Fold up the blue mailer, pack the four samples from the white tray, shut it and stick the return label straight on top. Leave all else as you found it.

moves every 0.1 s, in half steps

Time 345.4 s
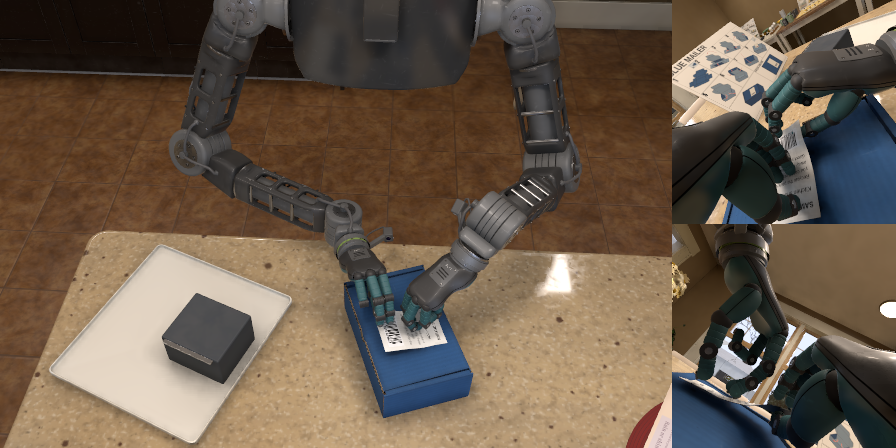C548 R518757433520553417512415449012t516536621i523563624m506563623r490541560e429747535 L537760436496600497584505553020t515471624i524436626m506436625r490460566e606748517

Rt500504500i500496500m500497500r500501497 L500512502
Rt500504500i500496500m500497500 L500506500
Rt500504499i500496499m500496499r500501498
Rt500504499i500496499m500496499
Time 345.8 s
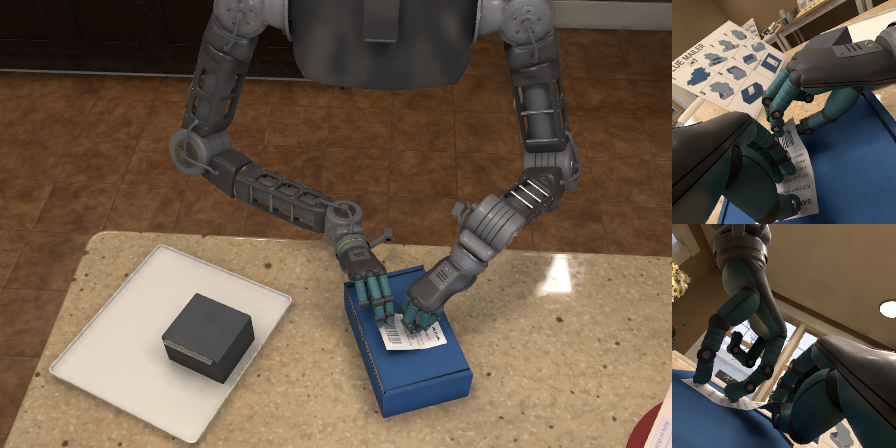C548 R518758434520553417512415449003t516541621i523558624m506559623r490542557e429747535 L537761436495600497584506553020t515471624i524436626m506436625r490460566e606748518

R498500500t499489503i501504501m500504502r500499506
Rt498486504i501506502
Rt498485504
Rt499491502r500499505
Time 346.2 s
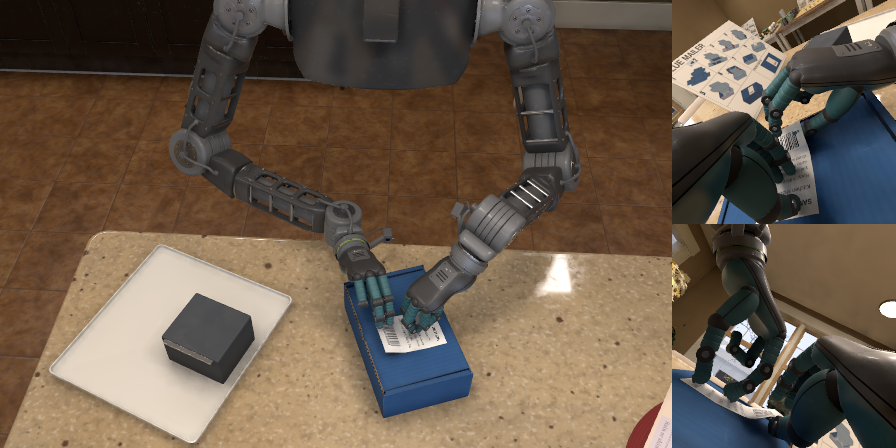C548 R518758434520553417512415449018t515529625i524562625m506563625r490541563e429747535 L537761436495600497584506553020t515471624i524436626m506436625r490460566e606748518

hold
Rt500497500
Rt500498500 L500504500
R494502503t500499500 Lt499501500
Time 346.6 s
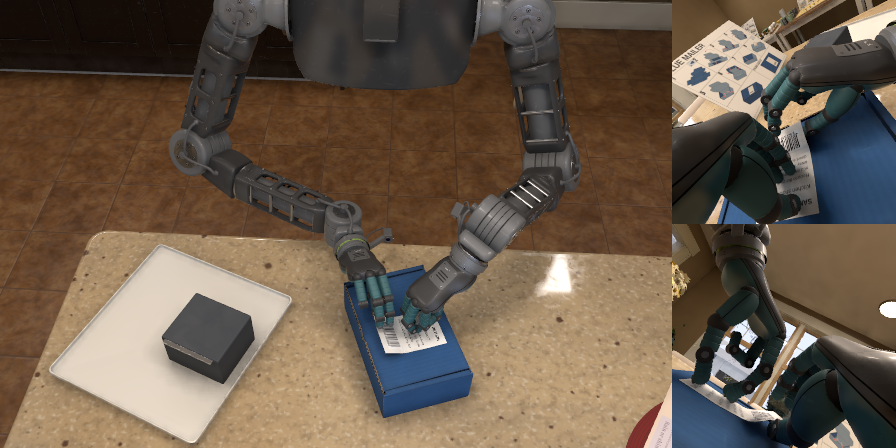C548 R518758434520553417512415449020t514527625i524563625m506563625r490540566e429747535 L537761436496600497584506553020t515471624i524436626m506436625r490460566e606748518

R482502504
R476500504t501500500
hold
Rt500501500
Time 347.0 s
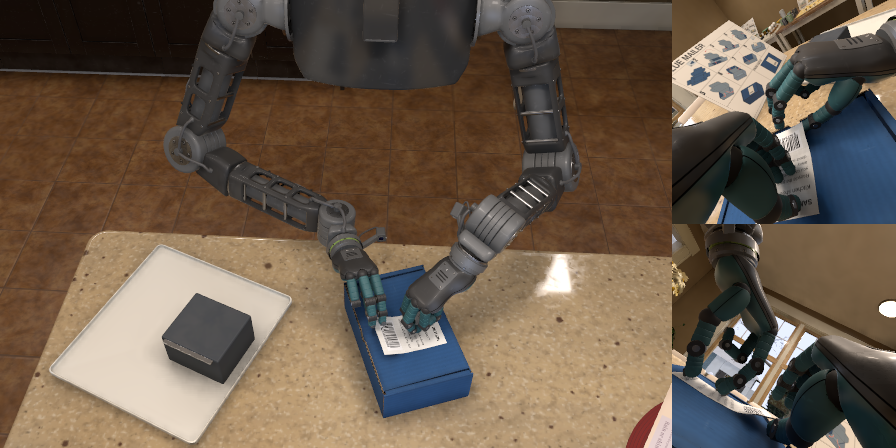C548 R515758434520553417512415449020t515528625i524563625m506563625r490540566e426746537 L537761436495600497584506553021t515472624i524436626m506436625r490460566e606748518

Rt500503499
hold
R498500502
R493500507
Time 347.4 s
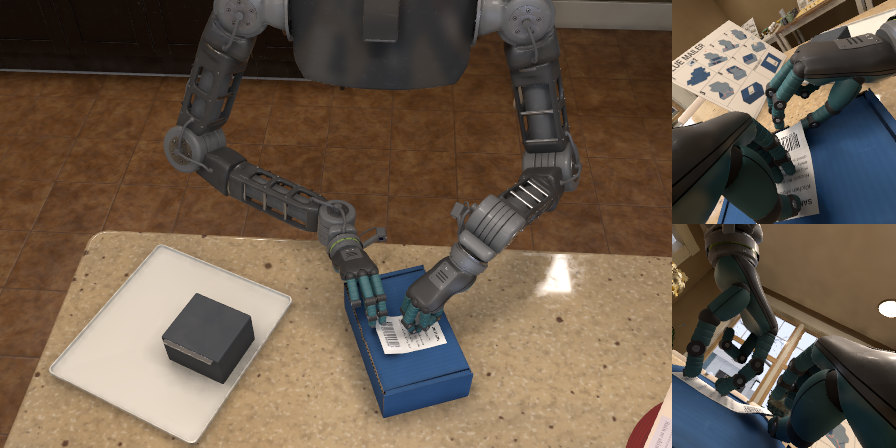C548 R515758434520553417512415449017t515531624i524563625m506563625r490540566e426746537 L537761436495600497584506553021t515471624i524436626m506436625r490460566e606748518

R483498516
R478494520 Lt498500501
R476490524
R475486529
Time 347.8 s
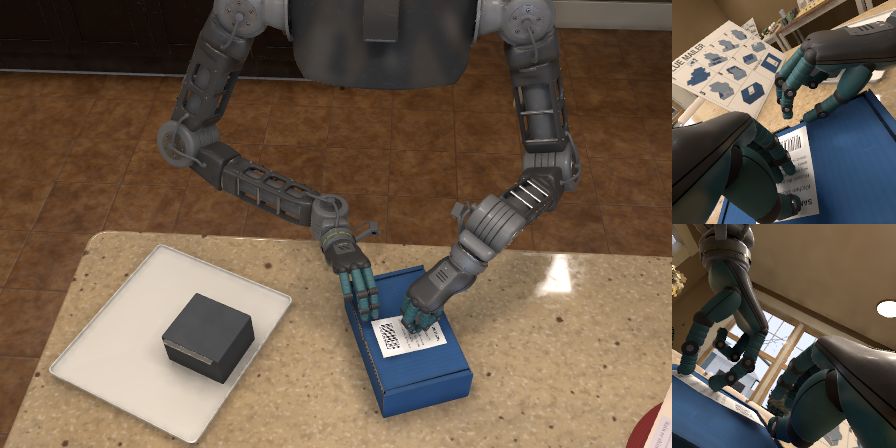C548 R511757438520553417512415449017t515531624i524563625m506563625r490540566e422745540 L537761436495600497584506553020t515471625i524436626m506436625r490460566e606748518

R475486530
R484490522 L500506502
hold
R500498500
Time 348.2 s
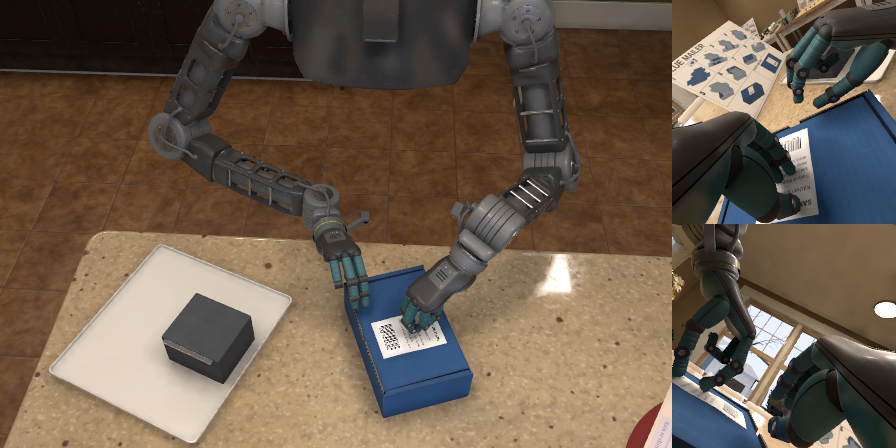C548 R508755442520553417512415449017t515531624i524563625m506563625r490540566e418743543 L537761436495600497584506553020t515471625i524436626m506436625r490460566e606748518

Lt499501499
L500506500
R486490503t500487500i500513500m500513500e482490498 L502496498
R463470512t500482500i500517500m500518500 L505478493500500498500t499501500
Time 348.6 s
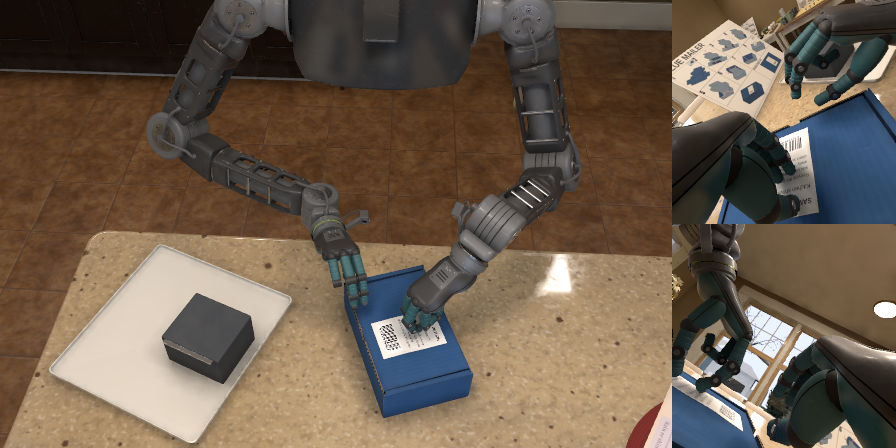C548 R506754442520553417512415449031t515524624i524570625m506570625r490540566e417742543 L537761436496600497584505553021t514471624i524436626m506436625r490460566e606748517

R441454516t500485500 L508474481502500498500t500501500
R433448516 L513488469504500496500t501500500
R433448510 L515510466504500496500
R430446501 L510524479
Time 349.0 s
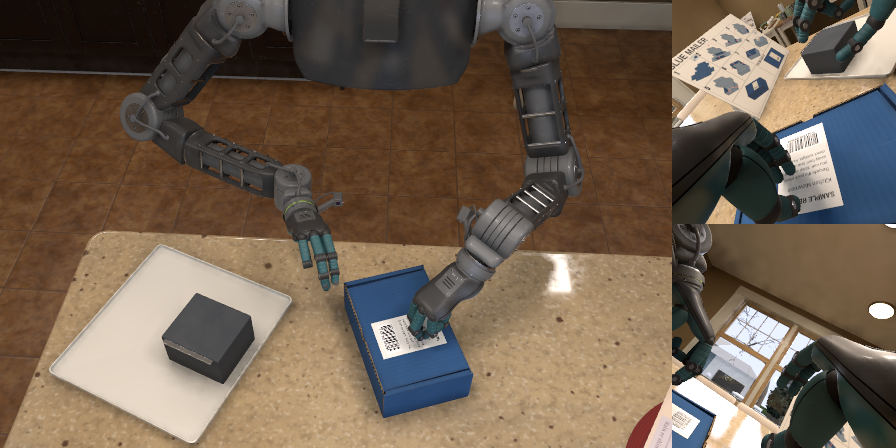C548 R493743445520553417512415449052t515513624i524580625m506581625r490540566e405734546 L540759431498600499585502553021t515472624i524436626m506436625r490460566e606746512

R427444495 L501524494
R427444491e438426502 L498514502
R427444491
R425444489
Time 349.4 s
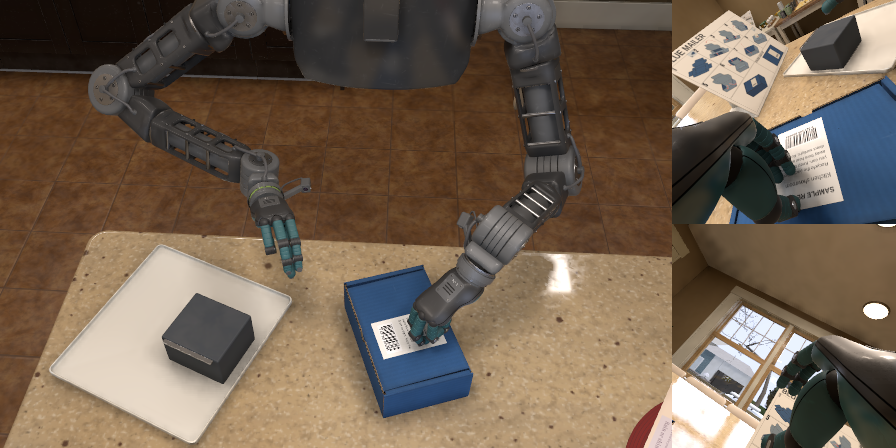C548 R478732443520553417512415449052t515513624i524580625m506581625r490540566e392719547 L540761431498600499585502553021t515472624i524436626m506436625r490460566e606746513

R441458493 L496494500
R470478497 L490478499t501499501
R494494499 L473472494
L451480487
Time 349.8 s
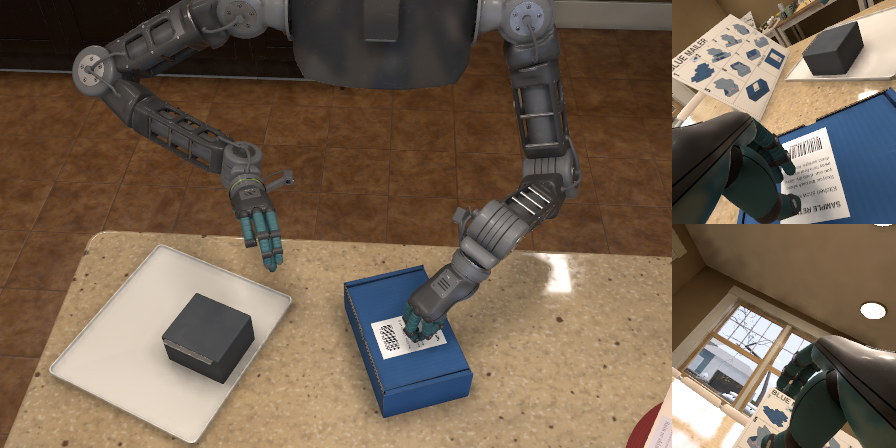C548 R473727442520553417512415449052t515513624i524580625m506581625r490540566e387710548 L537758430499600499585502553021t515471625i524436626m506436625r490460566e604746510

L434498484
L432504484
L451514489t500500499
L475524494
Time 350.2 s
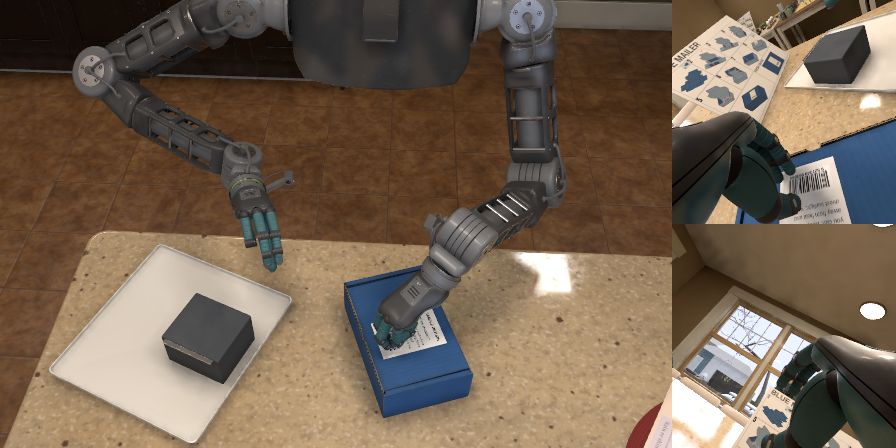C548 R472727442520553417512415449052t515513624i524580625m506581625r490540566e387710548 L525759427499600499585502553020t516471624i524436626m506436625r490460566e596746505

L492526497
L500516500
hold
hold
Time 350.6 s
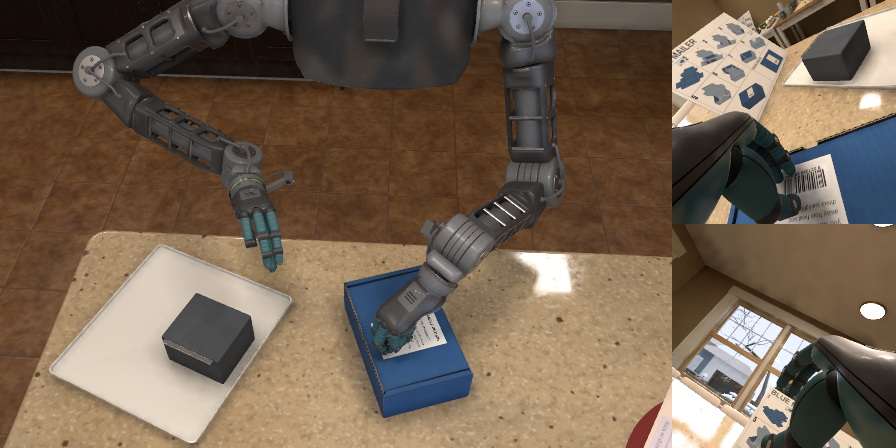C548 R472727442520553417512415449052t515513624i524580625m506581625r490540566e387710548 L525762427499600499585502553020t516471624i524436626m506436625r490460566e595746506

L499492506t499500501
L497476514
L493472531
L489486549
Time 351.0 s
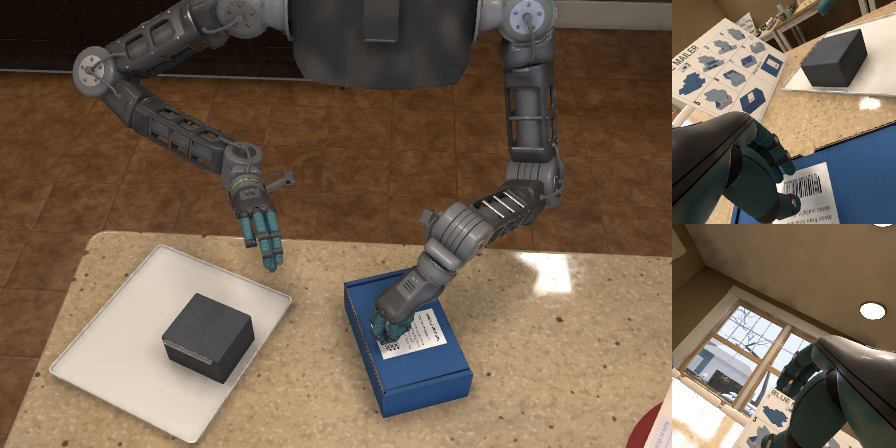C548 R473727442520553417512415449052t515513624i524580625m506581625r490540566e387710548 L524758431498600499584502553020t515471625i524436626m506436625r490460566e595746506

L487508551
L493526531
L499526508
hold
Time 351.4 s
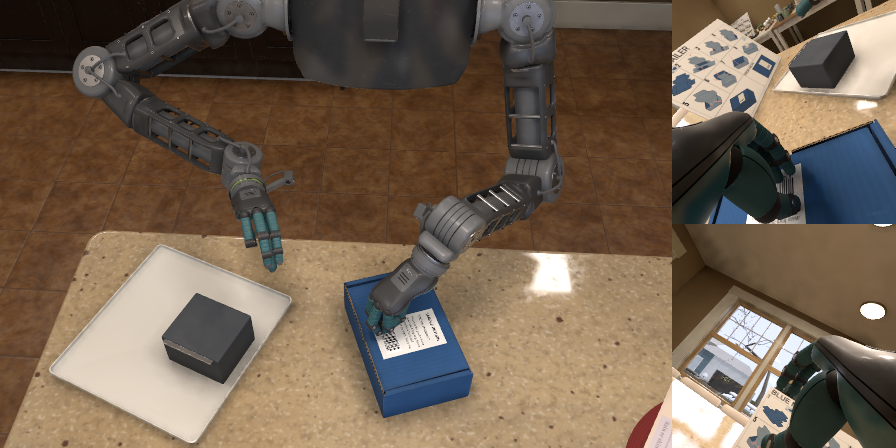C548 R473727442520553417512415449052t515513624i524580625m506581625r490540566e387710548 L522762436498600499585502553020t515471625i524436626m506436625r490460566e596748512

L500504500
Lt500500499
L504494502
L510478503
L529470507
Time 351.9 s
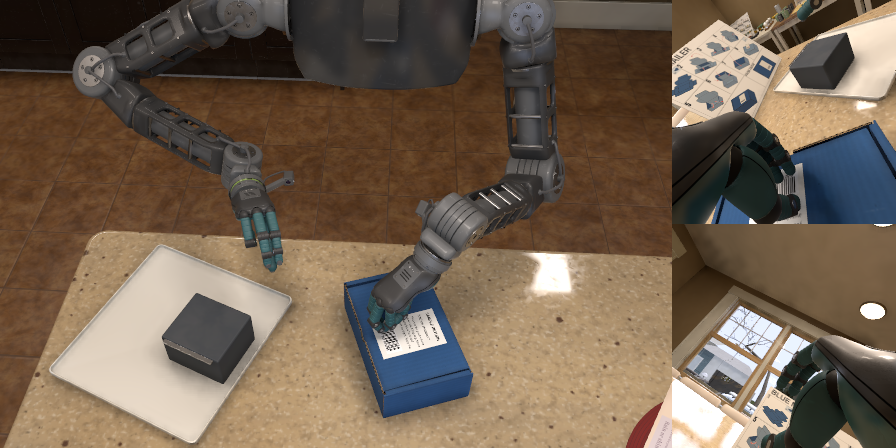C548 R472728442520553417512415449052t515513624i524580625m506581625r490540566e387710548 L524759437498600499585502553020t515471624i524436626m506436625r490460566e597748512

L551480511
L566496516
L566506518
L549514511
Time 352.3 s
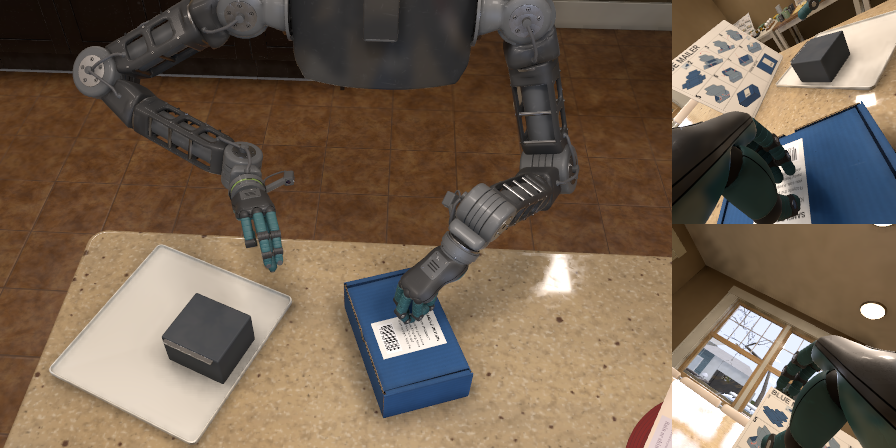C548 R473728442520553417512415449052t515513624i524580625m506581625r490540566e387710548 L536758440498600499585502553020t515471624i524436626m506436625r490460566e604748516

L525524506
L506524499
L498516500
hold
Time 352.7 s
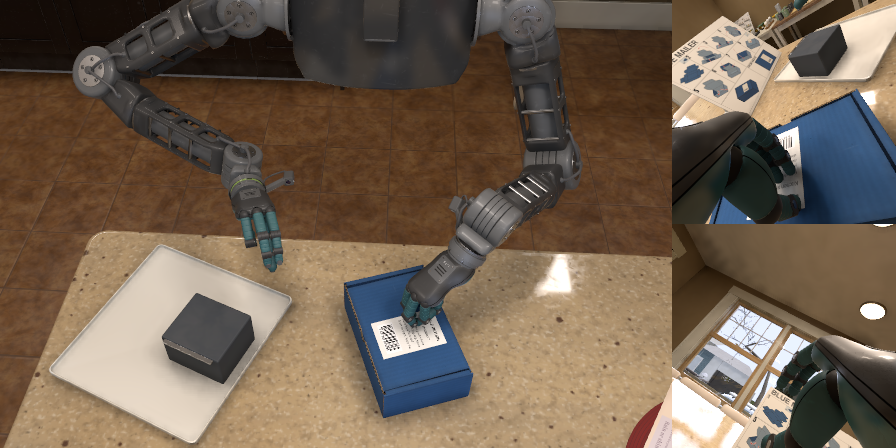C548 R473727442520552417512415449052t515513624i524580625m506581625r490540566e387710548 L538761440498600499585502553021t516471624i524436626m506436625r490460566e607748519

hold
Lt499500501
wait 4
L502478502t499513500i500488500m500488500
L508452503t499526499i500479500m500479500
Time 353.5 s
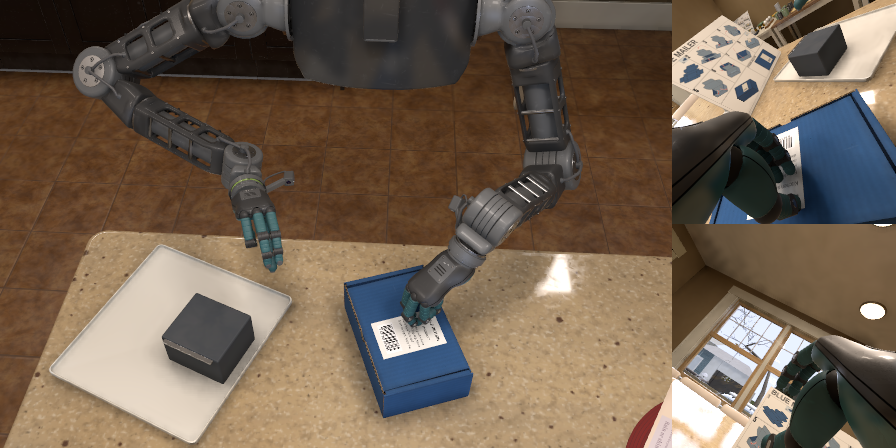C548 R472728442520553417512415449052t515513624i524580625m506581625r490540566e387710548 L538760440499600499585501553026t515473625i524433626m506433625r490460566e607748519

L533438507498502500500t500522499
L562448514498506500500t500510499m500490500
L584460520500508502500
L590466522500508502500t500498500
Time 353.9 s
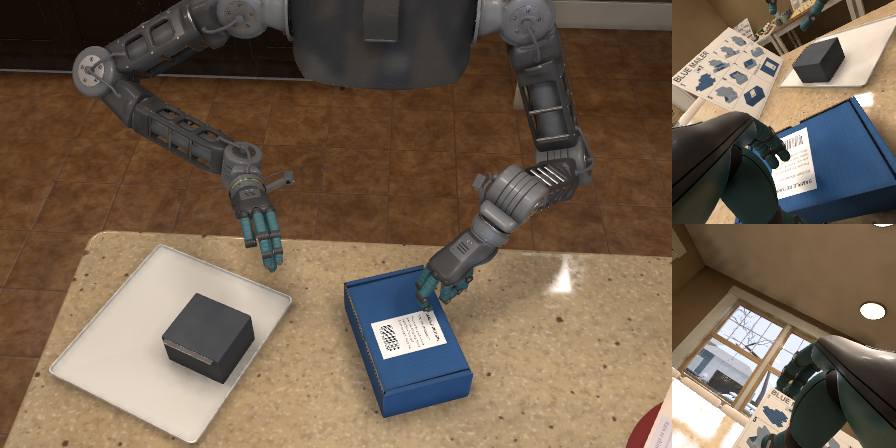C548 R473727442520553417512415449052t515513624i524580625m506581625r490540566e387710548 L548750443498600498586503551063t515493624i524415626m506415625r490460566e613746519

L590466520500508502500
L588466520498508500500
L590468520500508500500
L590468522500508502500
